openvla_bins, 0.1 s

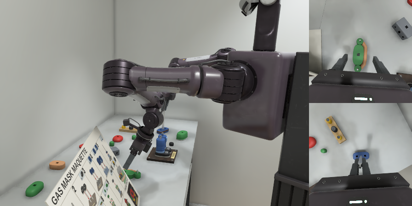R 57 34 1564, -23 90 38, 64 -16 76, 9. L -103 238 1047, -48 84 26, 16 -22 96, 78. Base. Camera 536, 3 -97 -22

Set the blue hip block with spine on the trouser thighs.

128 128 128 128 128 128 0 128 129 129 128 128 128 181 128 128 128
